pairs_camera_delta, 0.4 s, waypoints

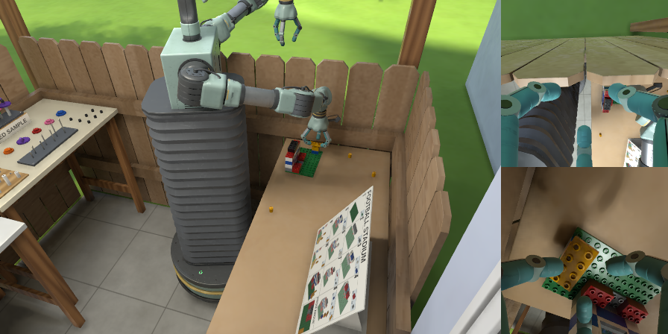R 305 -110 1593, 5 77 63, -34 61 -72, 50, tips 0 -33 134, 29 17 134, -29 16 134. L 151 -553 1499, 4 77 64, 98 -15 11, 60, tips 0 38 146, 33 -19 147, -33 -19 147. Base. Camera 1014, -5 -77 -64

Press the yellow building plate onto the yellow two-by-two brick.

R: position x=+2 y=-9 z=+9 rotation rx=+0.8 ry=+0.0 rz=+0.0 grip=-9 thumb thumb_x=+0 thumb_y=+1 thumb_z=-1 index index_x=-6 index_y=-3 index_z=-1 middle middle_x=+6 middle_y=-3 middle_z=-1 | L: position x=+0 y=+0 z=+0 rotation rx=+0.1 ry=-0.1 rz=-0.2 grip=-1 thumb thumb_x=+0 thumb_y=-1 thumb_z=+0 index index_x=+0 index_y=+0 index_z=-1 middle middle_x=+0 middle_y=+0 middle_z=+0 | base forward=+0 left=+0 turn_left=-0.1
